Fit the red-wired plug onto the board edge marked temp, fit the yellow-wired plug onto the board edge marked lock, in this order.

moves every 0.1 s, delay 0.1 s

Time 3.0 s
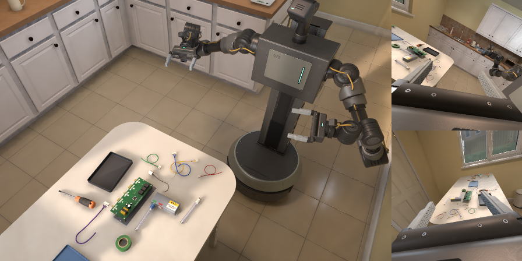C549 R477720542478507403403499522110e496764645 L593720453405507530528479594110e694764445

hold
B501500498
B503500492
B505500483
B508500474
R499500501 B511500465
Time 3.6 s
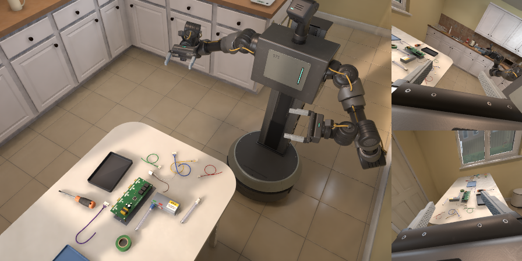C549 R475720546474507404403499526110e497764647 L588720452406507533531479593110e691764442

L498500500 B513499457
B515499450
B517499444
R500500501 B520499439
R500500501 B522499432
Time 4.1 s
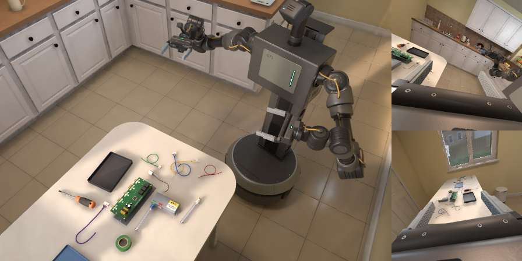C549 R467720568458507410409499542110e506764662 L562720456413507549547479586110e663764428

L499500501 B523498427
R499501501 L499500501 B524498422
B525498420
B526498420
L500500500 B526498418
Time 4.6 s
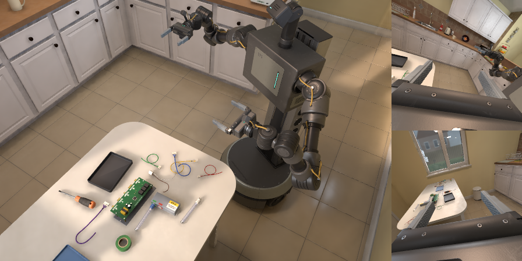C549 R463720604434507425425499566110e526764683 L522720470430507571569479569110e613764415

L500500500 B527498415
B526498416
B526498416
B525498420
B525498422
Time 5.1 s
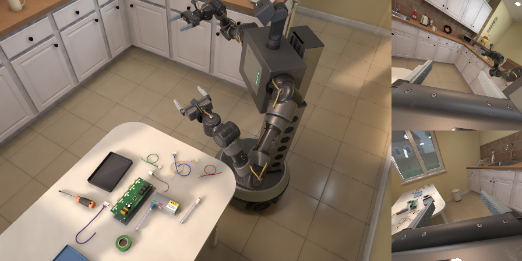C549 R470720643414507449448499586110e554764699 L485720497456507589587479545110e555764418

B523498427
B521498432
B520498438
B518498442
L500500499 B516499450
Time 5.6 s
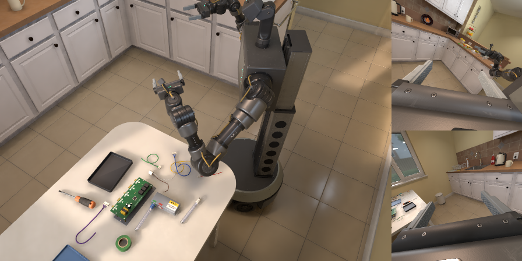C549 R485720673404507472472499596110e581764706 L462720528480507598595479521110e508764434

R499500499 B514499458
B511499465
B508499471
L501499499 B506499480
R501499499 B504499488
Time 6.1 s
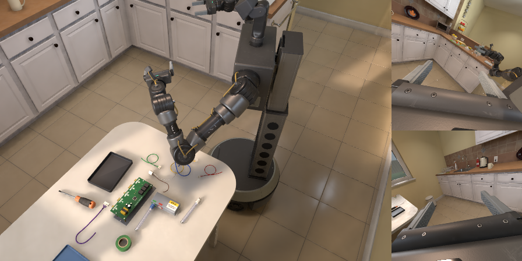C549 R495720687401507486486499599110e597764706 L453720546494507600597479508110e483764448

R499499499 L500500498 B502499497
B501499505
B503499514
B506499522
R499501499 B509499531
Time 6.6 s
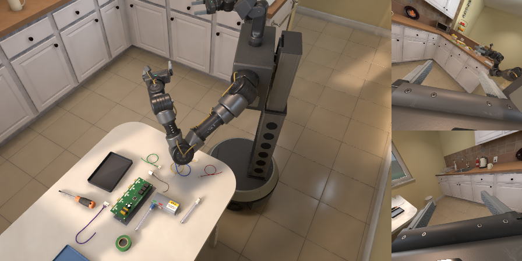C549 R492720686401507485485499599110e596764707 L452720545492507599597479509110e482764449

R498501499 L499501499 B511500540
B512500547
R499499498 B514500553
B516500559
B518500567
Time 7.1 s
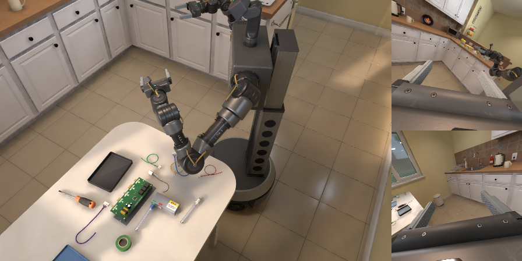C549 R463720669406507468468499595110e561764708 L449720523475507597594479526110e496764433

L499500499 B519501572
R499500499 B521501578
B522501582
B523502586
R500500499 B524502590
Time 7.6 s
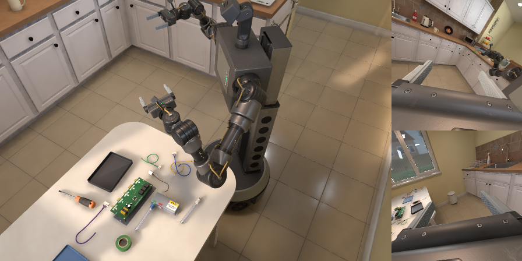C549 R431720639416507446446499584110e522764702 L451720494453507588586479547110e515764419

B525502592
B525502592
B524502592
B524502591
B525502590
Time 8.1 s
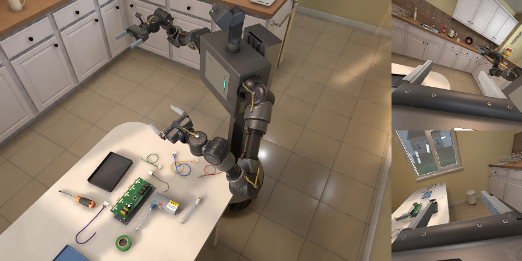C549 R398720584439507421421499561110e458764670 L467720455426507567564479573110e555764405

B524502588
L500501499 B523502585
B522502581
B521502576
B519502571
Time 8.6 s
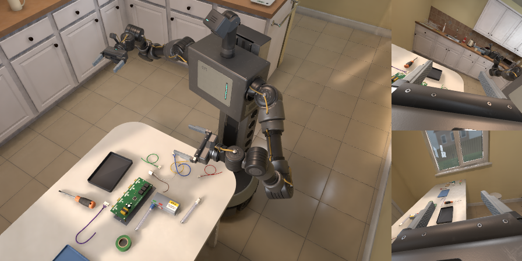C549 R387720535462507408407499538110e425764639 L487720429411507545543479588110e583764405

R500500501 B518502565
B517502558
B515502550
R500499501 L499500500 B512501542
L499499501 B510501535
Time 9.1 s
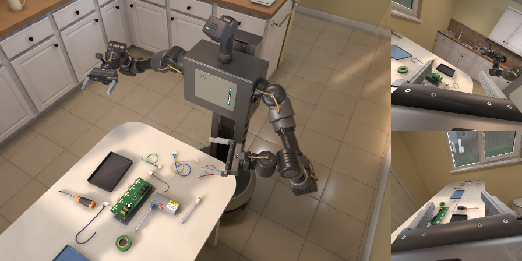C549 R387720495483507402401499517110e401764602 L509720413403507525523478595110e608764410

B508501527
R500500502 B506501520
L499500500 B504501511
R500500502
hold
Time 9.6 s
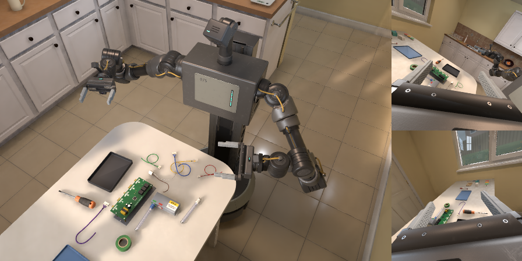C549 R390720481491507401400499509110e394764586 L517720408402507517515478596110e618764414

hold
hold
hold
B500500500
R502501498500499498500
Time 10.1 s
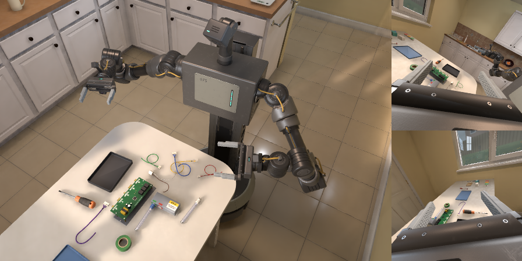C549 R390720481491507401400499509110e394764586 L517720408402507517515479596110e618764414

R505503495500498495500
R509507490500497490500
R512510485500496486500
R515511482500494483500
R516512482500494482500
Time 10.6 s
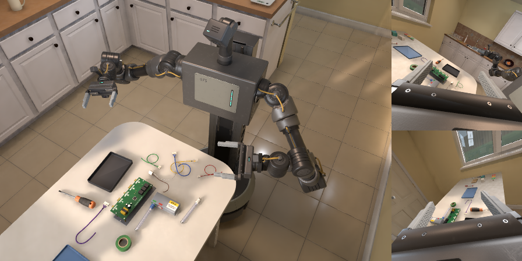C549 R393723476497508400401515504110e394764585 L517720408402507517515479596110e618764414

R518512481501493481500
R520511481501493481500
R522510480502492482500
R524508479502492482490
R525508478503492482500
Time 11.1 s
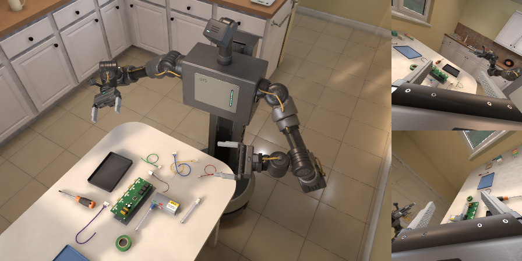C549 R403728466512509401411546493110e392765580 L517720408402507517515479597110e618764414

R526508479503492482464
R528507479504491483500
R530505480505491483460
R532504480506490484471
R534503480506490484476
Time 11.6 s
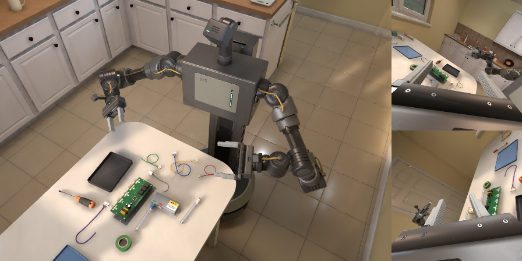C549 R417732456529510405431571486050e388764570 L516720408402507517515479597110e618764414

R536503480507490484500
R537503481507490485500
R539503483508489486500
R541502484509488487500
R542501485510489488500
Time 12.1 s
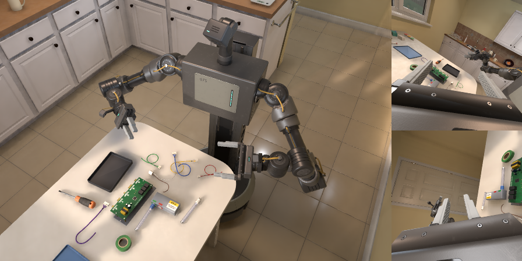C549 R436733446549511413455588486034e386765553 L516720408402507517515479597110e618764414

R544501486511489488500
R544502488512489489500
R545503490513488490500
R546503492514489491500
R547503494515489492500
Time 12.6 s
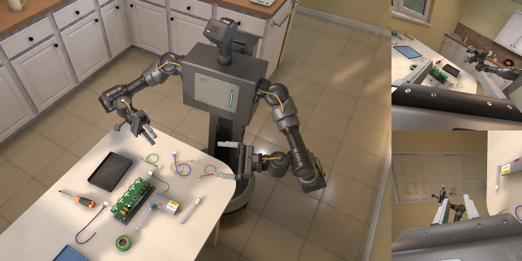C549 R459735439567516428475597498034e388765530 L517720408402507517515479597110e618764414

R547504495516489494500e513495453
R546506497516489495500
R546508499516490497500
R545510502517491498500
R544511503518492499500
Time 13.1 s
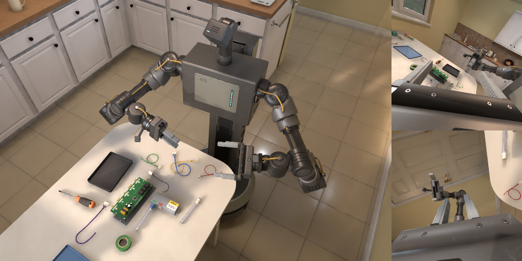C549 R482738438581527447483596522034e395762507 L517720408402507517515479596110e618764414

R543512505518492500500
R541514506518493502500e515481467
R538518507518494504500e513478470
R534520508518495505500e514478472
R532521509518496506500e515477473
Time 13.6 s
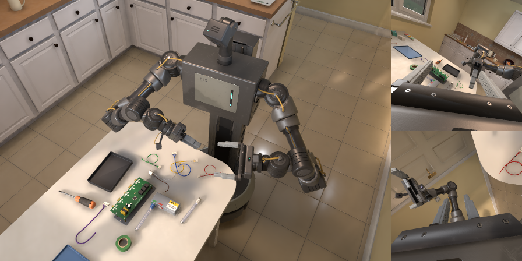C549 R503745440585542468476584549034e404755489 L517720408402507517515479596110e618764414

R529523510518497508500e515474474
R525525509518499509500e514473476
R520527509517500510500e516478478
R515527509516501511500e516477480
R511528508515502512500e515476482
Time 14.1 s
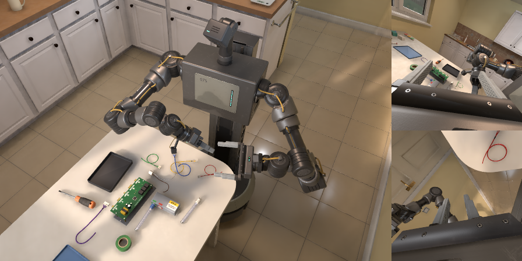C549 R517759445577563489463558573034e413741475 L517720408402507517515479596110e618764414

R508528507514504513500e515474483
R503529505514505514500e514474485
R498529504513506514500e513473487
R494529503512507514500e514476488
R491527502511507515500e516482489
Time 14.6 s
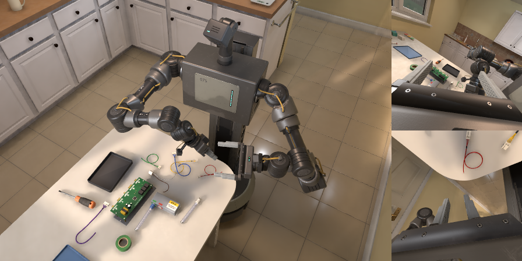C549 R518773448561579499460532586034e419731469 L517720408402507517515479596110e618764414

R488525500509508515500e515480490
R484524498508510515500e512476491
R480522496507511515500e511470494
R477520495506511515500e511476494
R478522495505510514500e511481494
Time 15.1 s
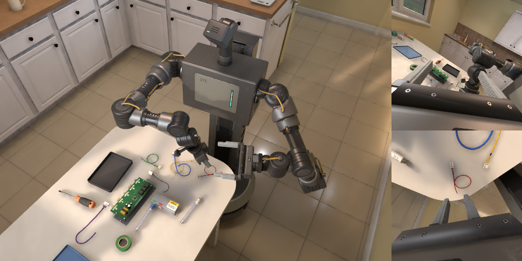C549 R509786446537593504471507595034e427717464 L517720408402507517515479596110e618764414

R482524496504508512500e511488494
R488527498503505508500e509499495
R493528498501503504500
R498523500
R499516500
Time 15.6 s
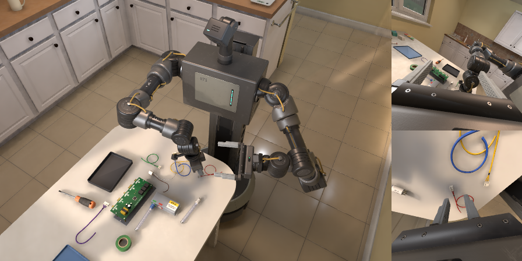C549 R504798445526597505479500598034e430716462 L517720408402507517515479596110e618764414

hold
R500502500
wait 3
R500501499
R500503497500499500500
R501504497
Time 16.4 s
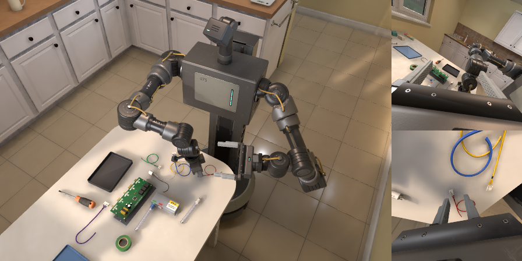C549 R504801445526597505479500598034e431719462 L517720408402507517515479596110e618764414

R501504497500499500500
R501504496500499500500
R500504496500498500500
R500504497
R500504498
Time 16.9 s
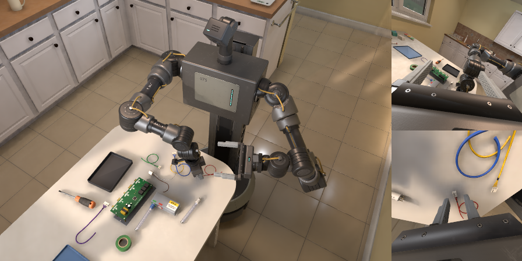C549 R504803443525597506477500597034e432721461 L517720408402507517515479596110e618764414

R500505499
R500505500
R500505501
R500505501
R500506500
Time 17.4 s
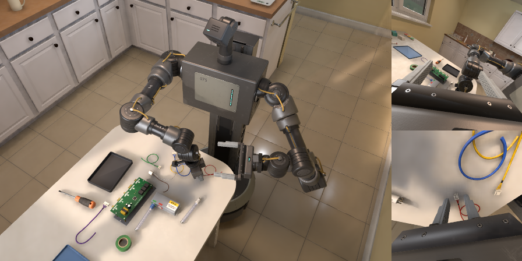C549 R504806443525597506476500597034e432722461 L517720408402507517515479596110e618764414

R500506500
R500500500
hold
hold
hold
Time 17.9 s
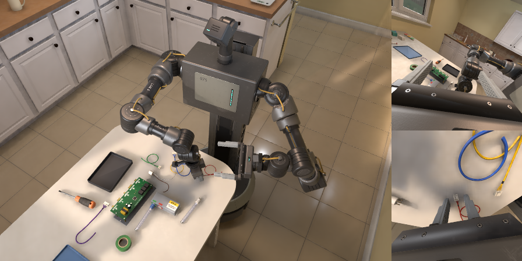C549 R504806443525597506476500597034e432723461 L517720408402507517515478596110e618764414

hold
hold
R499500500500500500484
R499499500500500500466
hold
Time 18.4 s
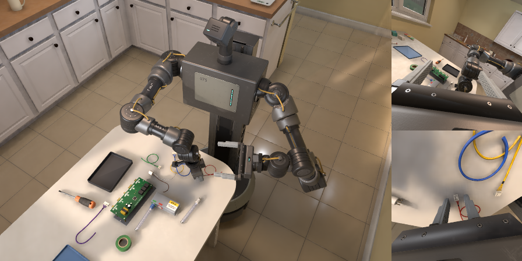C549 R504806443525597506476500597031e432723461 L517720408402507517515479596110e618764414

hold
R499500500
hold
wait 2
R500496500
R500490500
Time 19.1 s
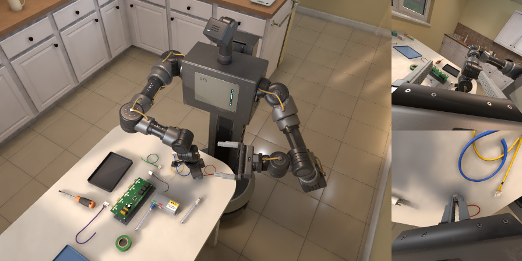C549 R504806443525597506476500597009e432723461 L517720408402507517515479596110e618764414

R499479500498497502500
R498471499495494503500
R496464498492490504500
R494462498490487505500
R491460497489485506500e502455505
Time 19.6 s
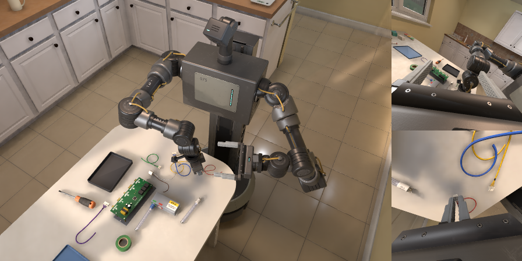C549 R503795442522598502469505595009e432714461 L517720408402507517515479596110e618764414

R489461497489485507500e504447508
R486461496489485507500e502447512
R484463496490484507500
R480464496491484507500
R476465495491484508500
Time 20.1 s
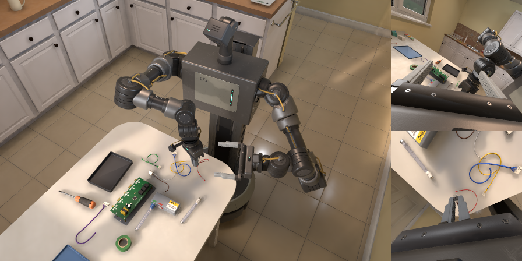C549 R496774440511598486441518579009e432687467 L517720408402507517515479596110e618764414

R473467495491483508500
R471469495492483508500
R469471495493483508500e486468526
R467473494494483508500e487468528
R464476493495483509500e484476527
